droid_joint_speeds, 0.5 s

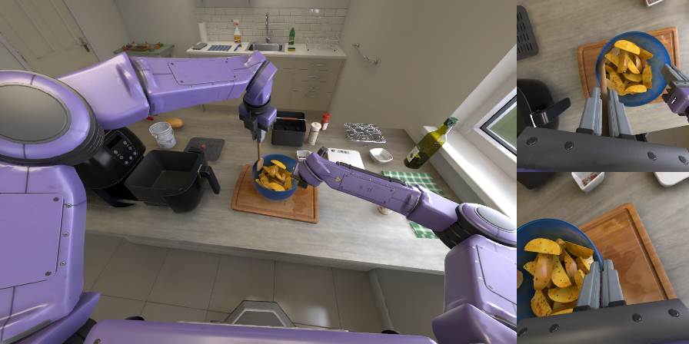R joints 79 45 95 110 22 94 63, 573 -148 119, 55 -4 -84, -33 -93 -17, 6. L joints 134 6 53 72 106 83 -4, 592 22 301, 27 -2 -96, -48 -87 -12, 11. Torso joints 826. Base. Head 2 48. Camera 129 3 641, 67 3 -74, 4 -100 0

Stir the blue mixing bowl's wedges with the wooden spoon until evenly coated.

[0.00, 0.00, 0.00, 0.00, 0.00, 0.00, 0.00, 0.97, -0.01, 0.00, 0.00, 0.00, 0.00, 0.00, 0.00, 1.00, 0.000, 0.000, 0.000, 0.000, 0.00, 0.00]
